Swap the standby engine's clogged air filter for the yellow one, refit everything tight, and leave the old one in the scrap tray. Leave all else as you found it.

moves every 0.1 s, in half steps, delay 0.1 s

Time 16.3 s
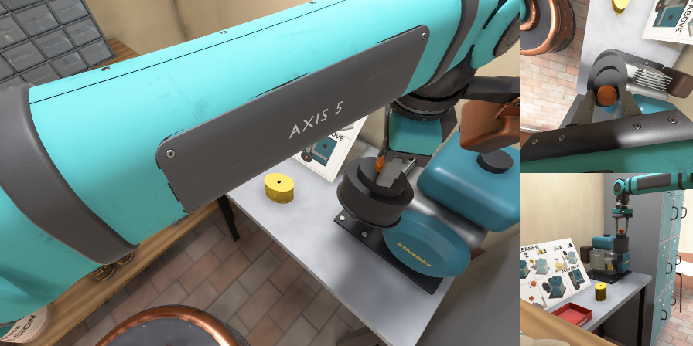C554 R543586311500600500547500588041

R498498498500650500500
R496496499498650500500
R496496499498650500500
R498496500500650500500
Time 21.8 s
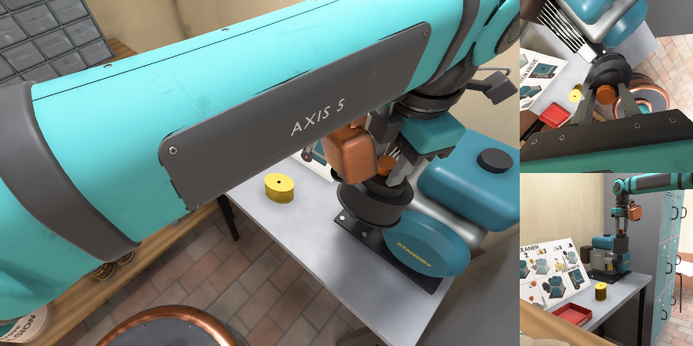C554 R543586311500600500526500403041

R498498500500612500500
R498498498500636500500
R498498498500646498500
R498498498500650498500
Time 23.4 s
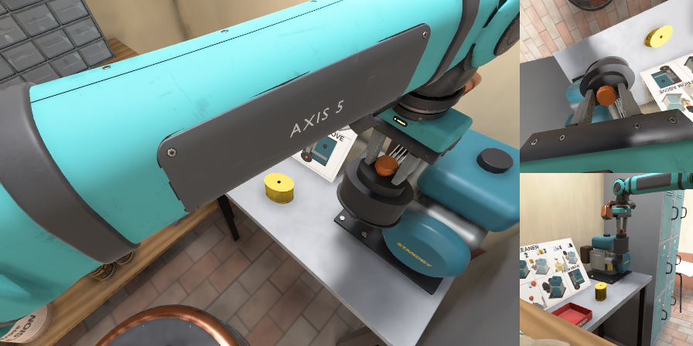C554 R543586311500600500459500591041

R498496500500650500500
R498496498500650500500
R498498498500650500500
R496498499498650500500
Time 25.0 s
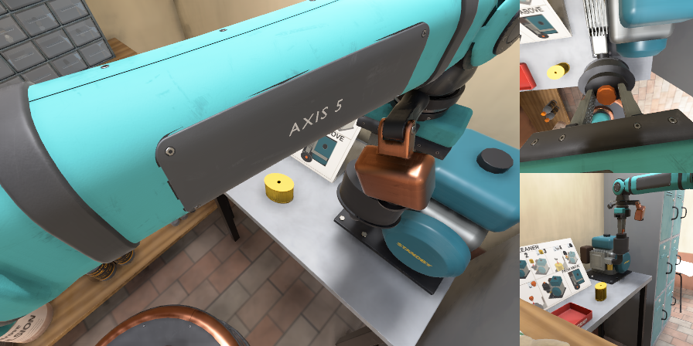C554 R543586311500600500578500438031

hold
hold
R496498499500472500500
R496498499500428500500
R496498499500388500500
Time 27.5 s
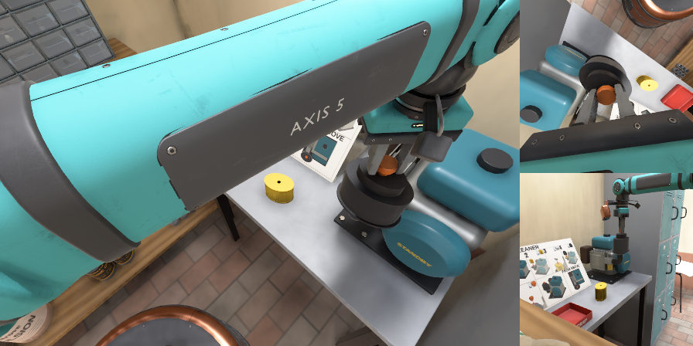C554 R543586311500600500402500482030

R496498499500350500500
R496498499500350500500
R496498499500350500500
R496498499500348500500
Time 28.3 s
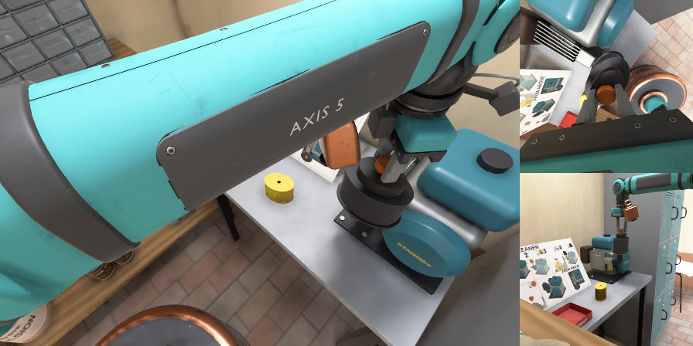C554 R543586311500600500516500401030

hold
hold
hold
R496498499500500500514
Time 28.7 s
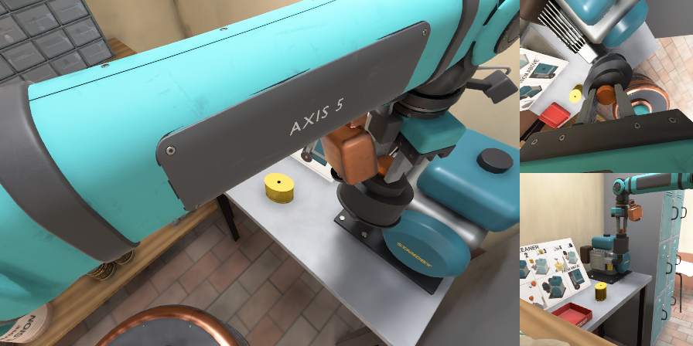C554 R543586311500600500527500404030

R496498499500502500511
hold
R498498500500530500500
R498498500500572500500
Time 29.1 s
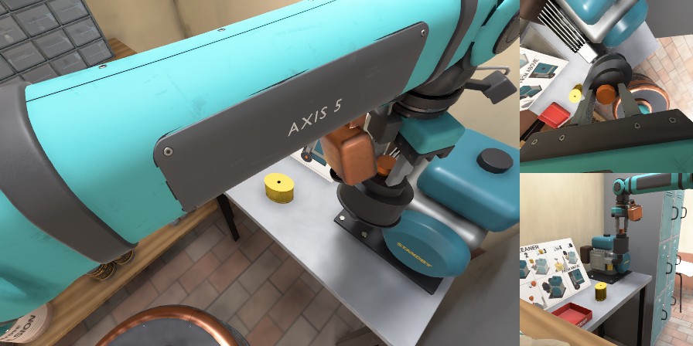C554 R543586311500600500526500403041

R498498500500612500500
R498496498500636500500
R498496498500646500500
R498496498500650500500
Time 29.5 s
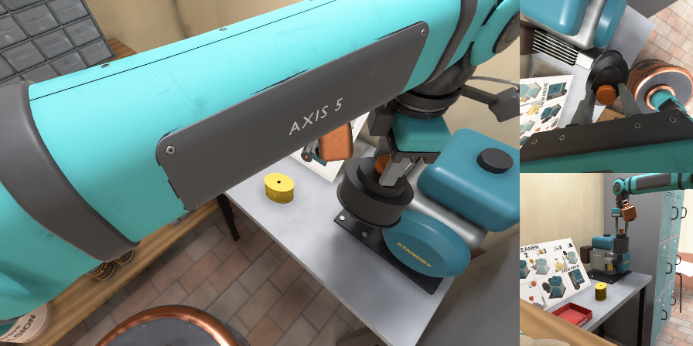C554 R543586311500600500471500404041

R498498498500650500500
R498498498502650500500
R498498498502650500500
R498498498502650500500
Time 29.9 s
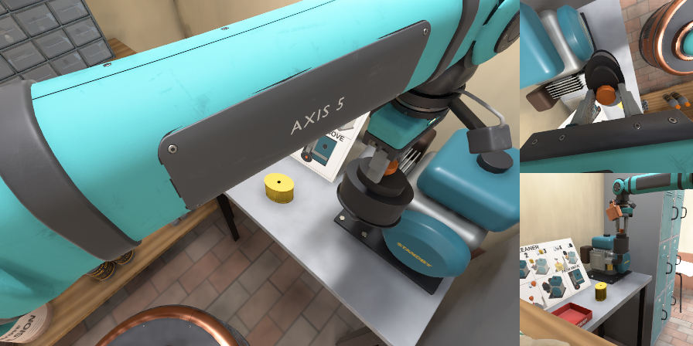C554 R543586311500600500411500455041

R498498500500650500500
R498498500500650500500
R498498500500650498500
R498496498500650498500
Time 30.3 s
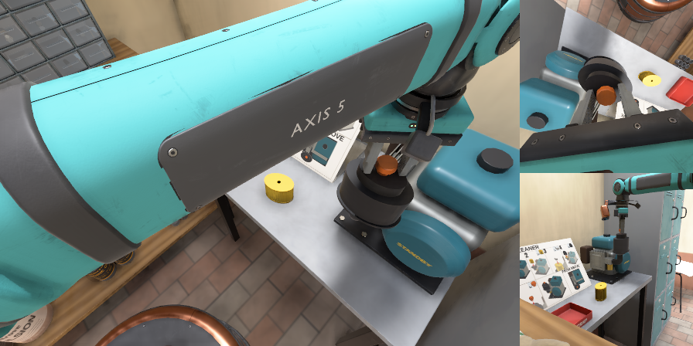C554 R543586311499600500406499533041

R498496498500650498500
R498496498500650500500
R498498498500650500500
R496498499500650500500
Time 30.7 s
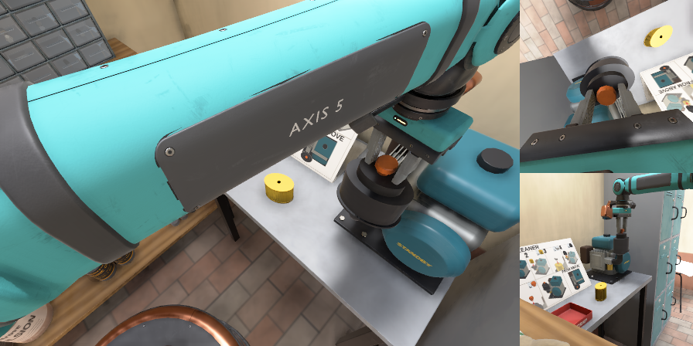C554 R543586311500600500459500591041

R496498501500650500500
R496498501500650500500
R498498500500650500500
R498498498498650500500
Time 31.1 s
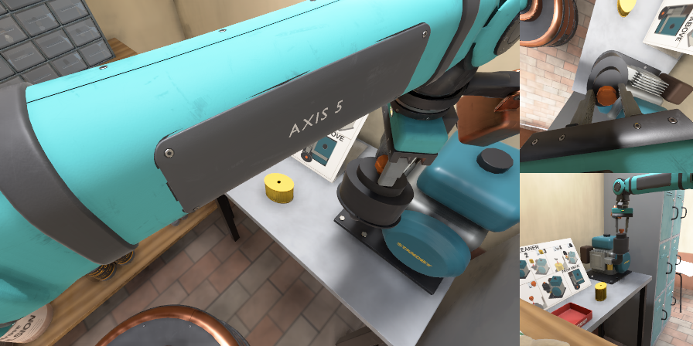C554 R543586311500600501537500593041

R498496498498650500500
R498496498498650500500
R498496500500650500500
R498498500500650500500
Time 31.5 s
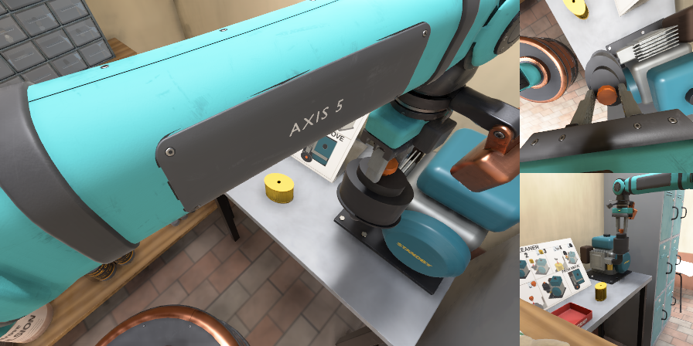C554 R543586311500600500593500537041

R498498500500650500500
R498498498500650500500
R498498498500622500500
R498498498500580500500
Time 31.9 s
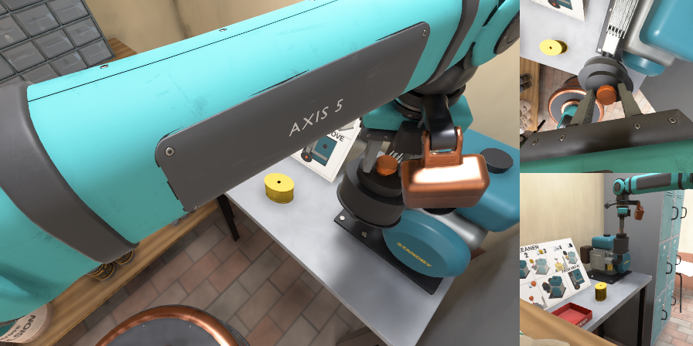C554 R543586311500600500591500459041

hold
R498498500500514500477
hold
hold
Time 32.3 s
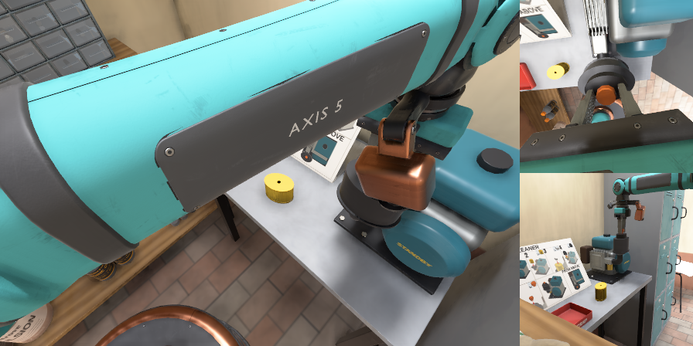C554 R543586311500600500578500437031

hold
hold
R498496498500470500500
R498496498500426500500
R498496498500384500500
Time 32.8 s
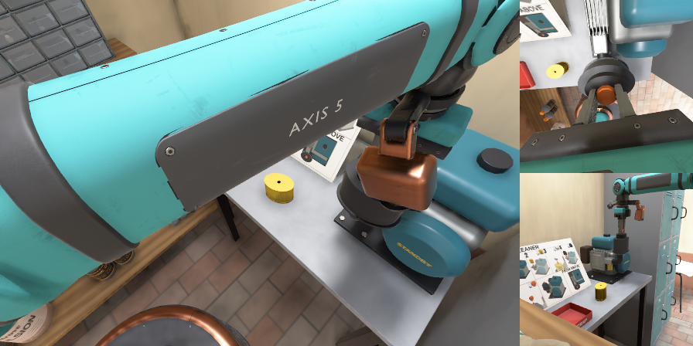C554 R543586311500600500585500448030

R498496498500360500500
R496496499500352500500
R496496501500348500500
R496496501500346500500
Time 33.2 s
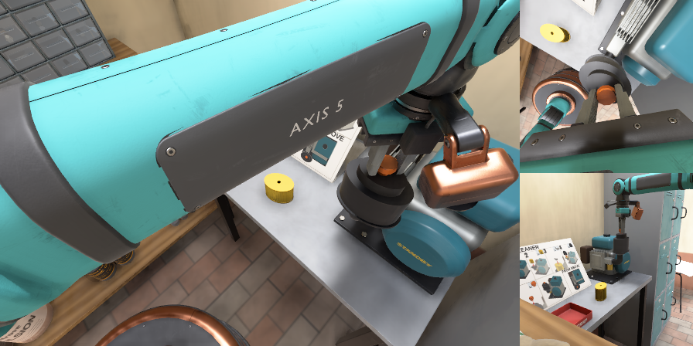C554 R543586311500600500598500521030

R496496499500346500500
R496496499500346500500
R496496499500346500500
R496496499500346500500
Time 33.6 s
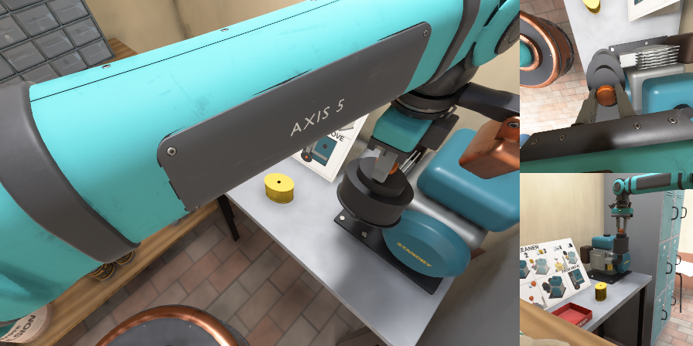C554 R543586311500600500551500586030

R496496499500346500500
R496496499500346500500
R496496499500346500500
R496496499500346500500
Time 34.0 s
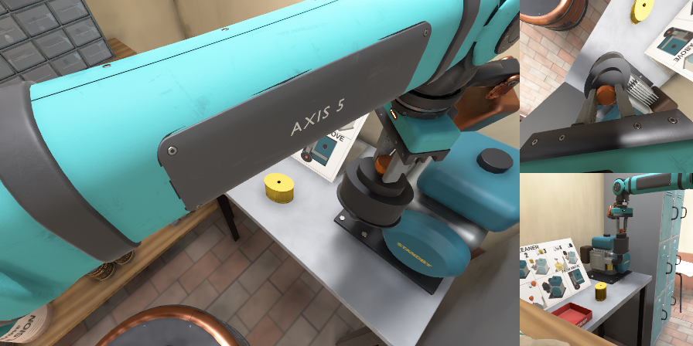C554 R543586311500600500471500596030

R496496499500346500500
R496496499500346500500
R496496499500346500500
R496496499500346500500
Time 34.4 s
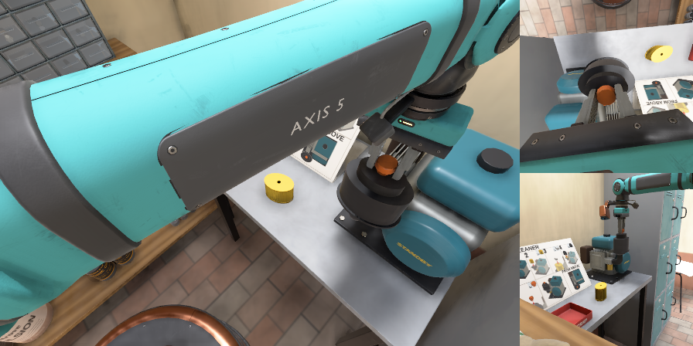C554 R543586312500600500410500543030

R496496499500346500500
R496496499500346500500
R496496499500346500500
R496494499500374500500
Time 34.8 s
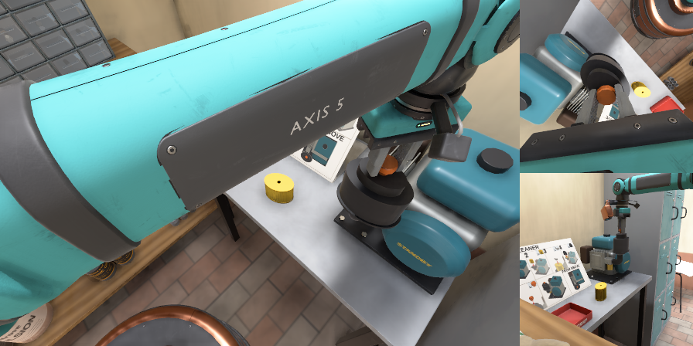C554 R543586312500600500407500463030

R498492498500420500500
R498490498
hold
R498494498500496500500
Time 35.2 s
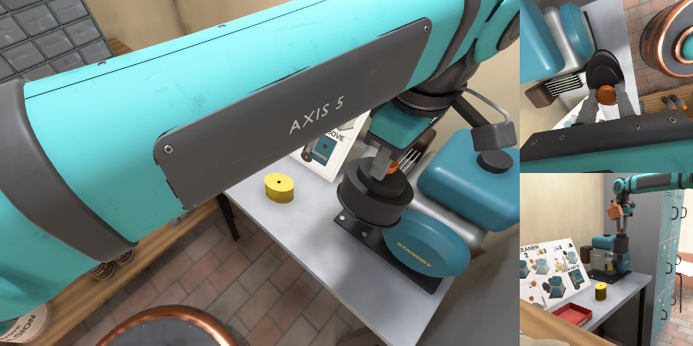C554 R543585311500600500425500434030

hold
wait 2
R498478498500502500500
R496456499500506500500
R492420502500518500500
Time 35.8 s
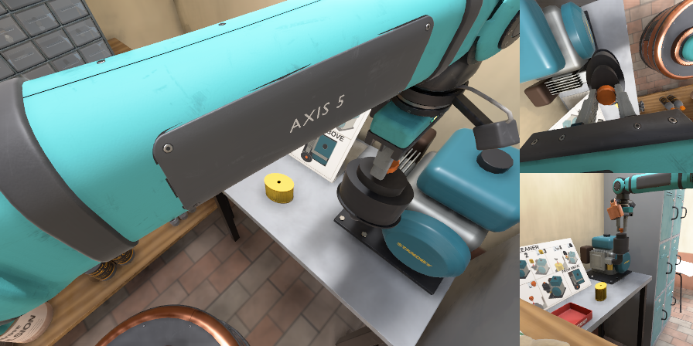C554 R543584311500600500425500433030

R487392505500530500500
R471382510500540500500
R452388516500544500500
R429428522500542500500
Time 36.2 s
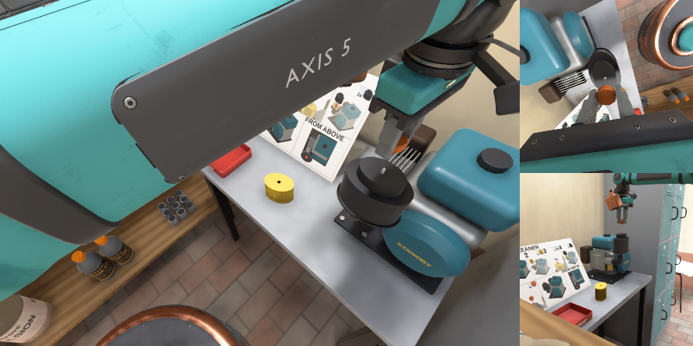C554 R541569312500600500416500446030

R412474530500542500500
R404530532500544500500
R403574534500546500500
R410604530500550500500
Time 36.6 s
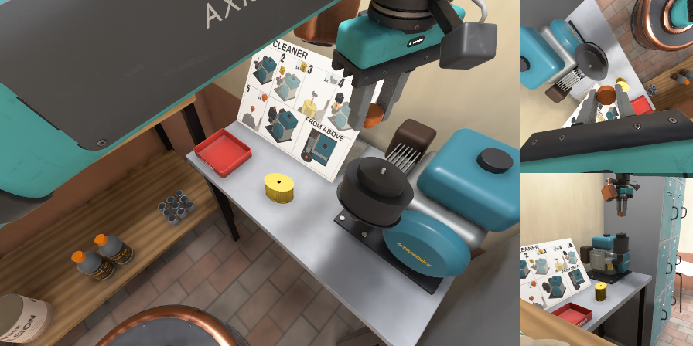C554 R528565316500600500406500467030

R418622527500550500500
R429632522502552500500
R437638521502552500500
R444642517502552500500
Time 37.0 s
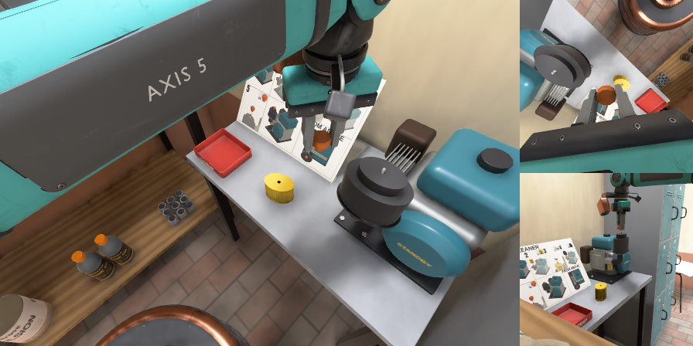C554 R516584321500600499400500493030

R452644516502552500500
R458646513502550500500
R463646509502550500500
R467648509500552500500
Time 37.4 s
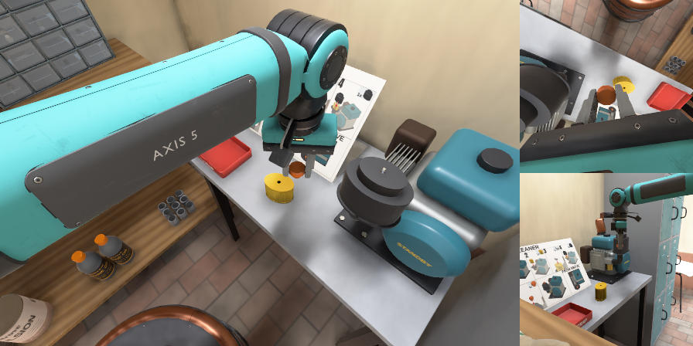C554 R509607323500600500402500521030

R473650507500552500500
R477650507500552500500
R480650504502550500500
R486646501502550500500
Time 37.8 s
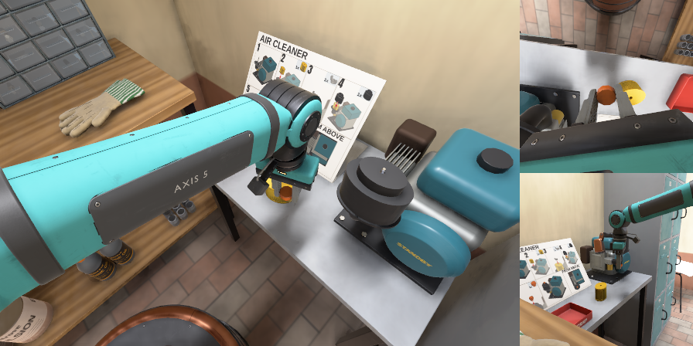C554 R505630325500600499412500548030

R490638500502546500500
R494612499500538500500
R496584499500528500500
R496550499
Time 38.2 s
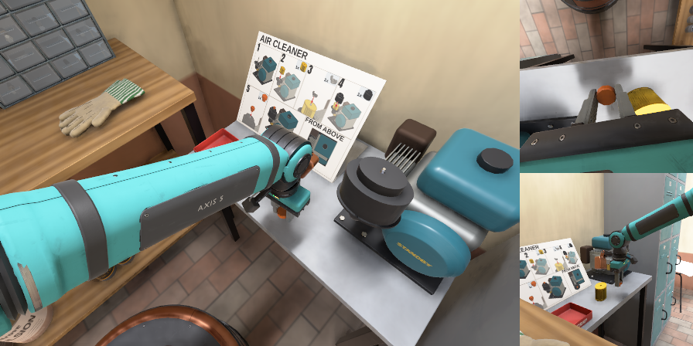C554 R503651325500600500426500567030

hold
hold
hold
hold
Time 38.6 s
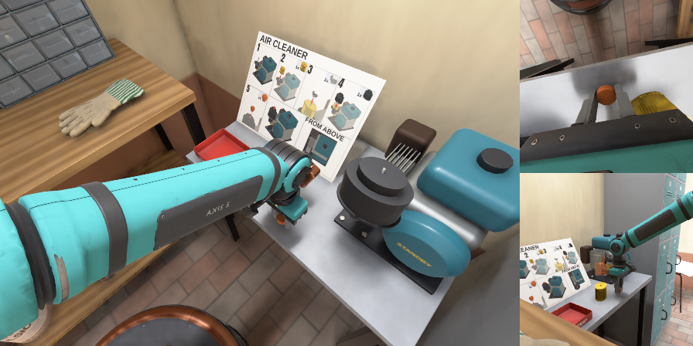C554 R503656325500600500429500571030

R500508498
R500518498
R500524498
R500522500
R498514500
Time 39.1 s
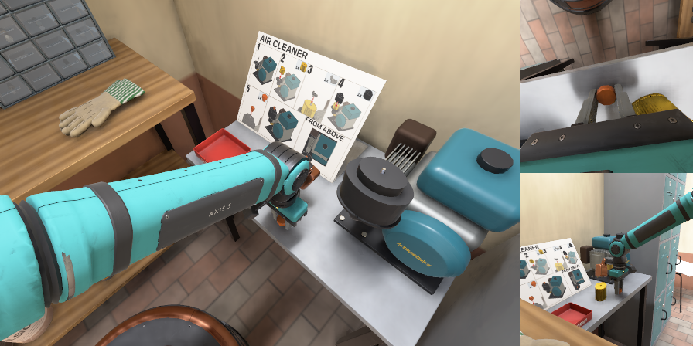C554 R503659325500600500429500571030

hold
hold
hold
R500498498500500498517
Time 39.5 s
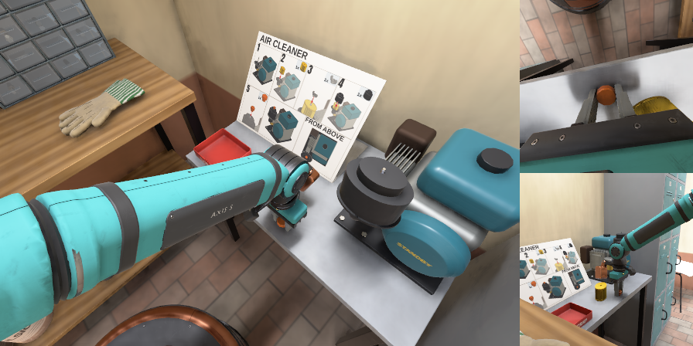C554 R503660325500600500429500571030

hold
hold
hold
R498496500
R498480500
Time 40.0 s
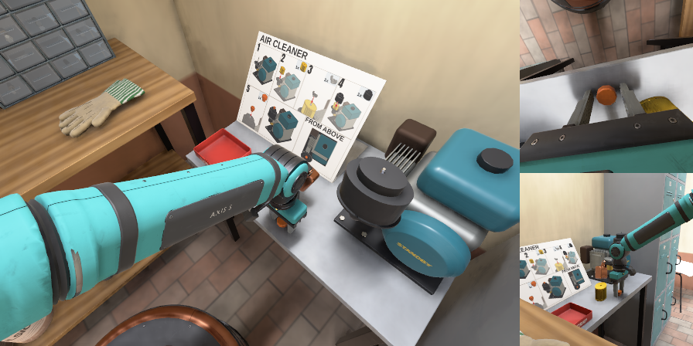C554 R503660325501600500429501571047

R500456500502500500500
R502420500509500492500
R504386501517500484500
R508362500524500477500
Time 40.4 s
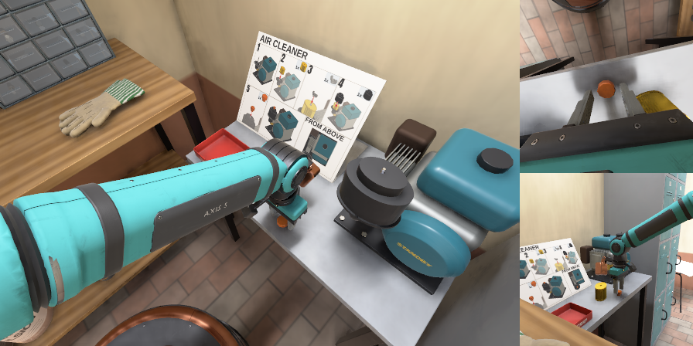C554 R503651325503600503429500571047

R512348500527500472512
R518342496529500470500
R521340494530500467519
R526338487530500467500
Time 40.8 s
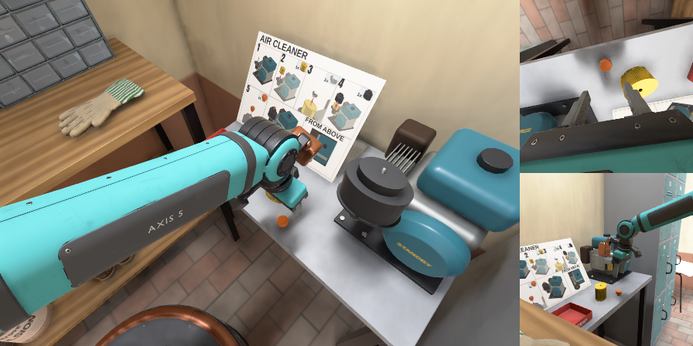C554 R506628325518597518429500571072

R529340482532502467513
R536340476530502467500
R543344469530500467513
R553350461530500467500
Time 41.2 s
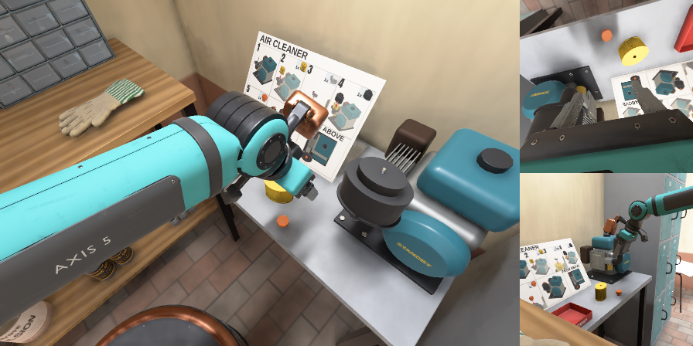C554 R511603322534588533430500571098

R562358453530500467500
R578370441530500467500
R591388435530500467500
R603422432529502470500
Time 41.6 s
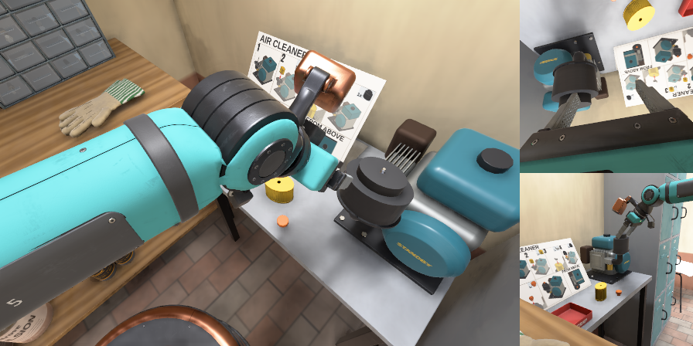C554 R522583314547575547429500571098

R606458440527502470503
R592494459522502475500
R567516480517502482500
R540520494
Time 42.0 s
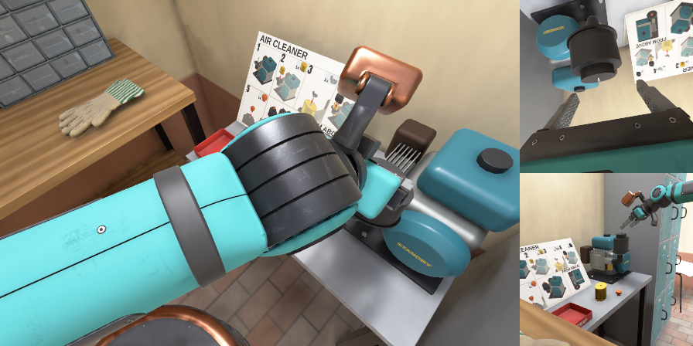C554 R537578308556561556429500571101

hold
R506504499501500496500
hold
hold
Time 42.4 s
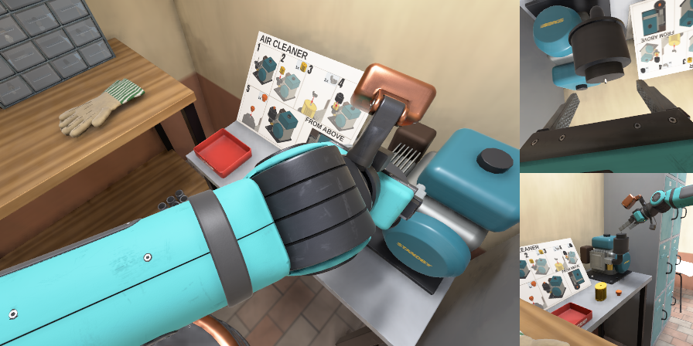C554 R540580308558559557430500571101

hold
R506512507
R513526514500498500495
R520538520
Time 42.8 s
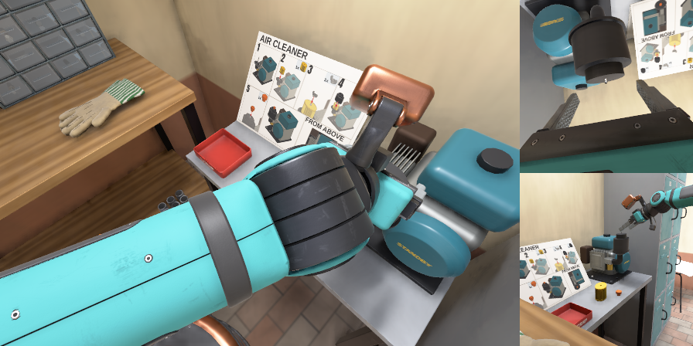C554 R540582309558558557430500571096

R523542522500498502495
R521542522
R518536519500500500500
R513524512
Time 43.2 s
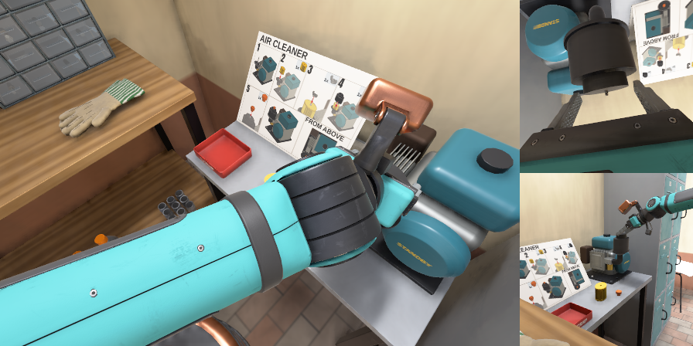C554 R544589312557559558429500570091

hold
hold
R498500500500500500474
hold
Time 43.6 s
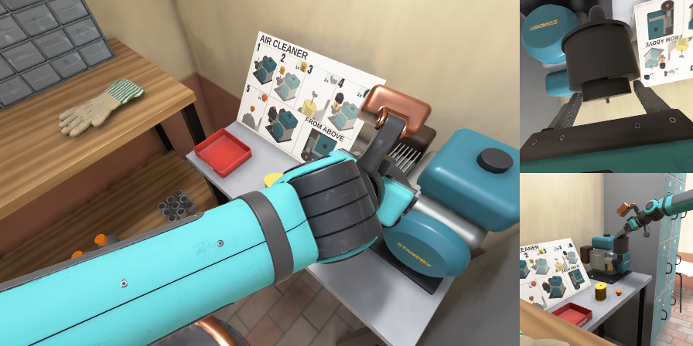C554 R545590313557559557429500570085

R498498500
hold
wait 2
R498480498
R498458498
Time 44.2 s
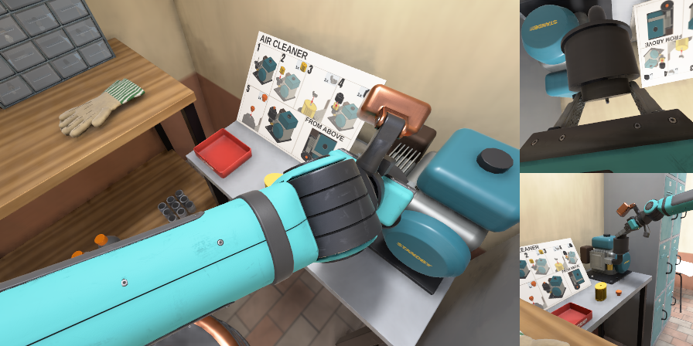C554 R545590313557559557429500570077

R498428498
R498406498
R498392498
R498388498
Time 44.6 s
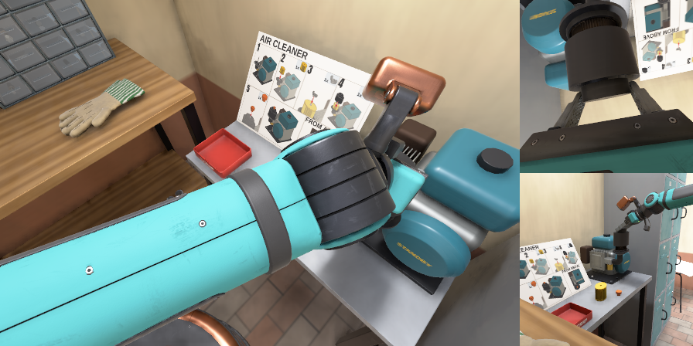C554 R545578313557559557429500570077

R498388498
R494392493
R485408476
R470434453
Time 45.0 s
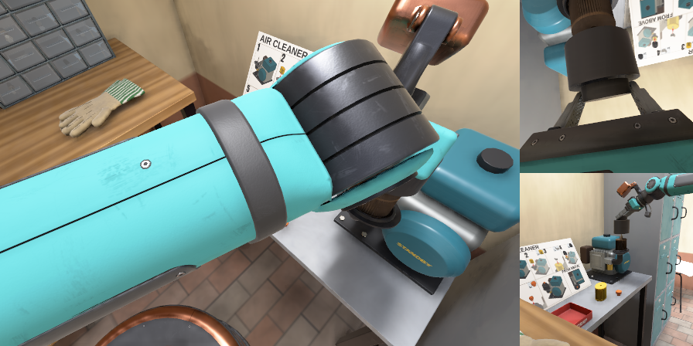C554 R544562312557559557429500570077

R452472424
R441510400
R441548389
R450578392
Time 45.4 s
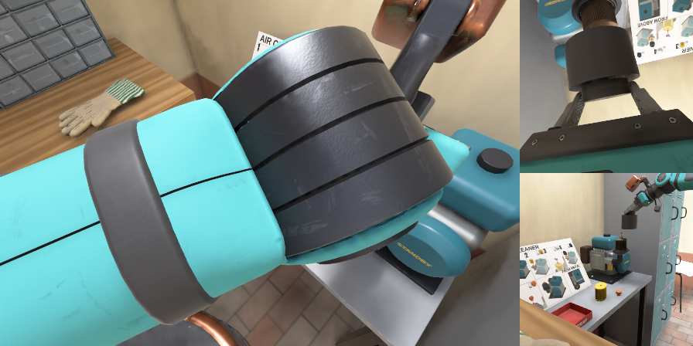C554 R537561299557559558429500570077

R464602403
R481620414
R498632431
R511638445
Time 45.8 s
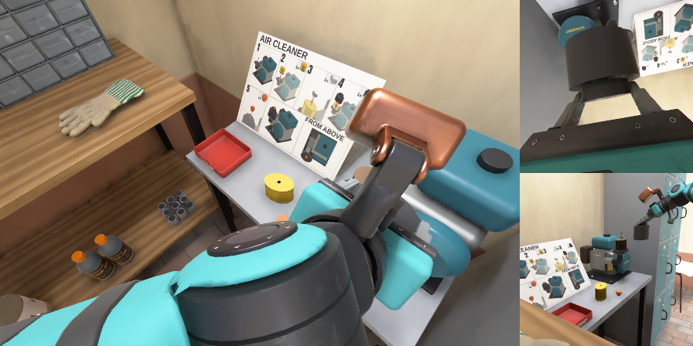C554 R533578285557558558429500570077

R527642462500502500500
R538644476
R549642490
R555640501
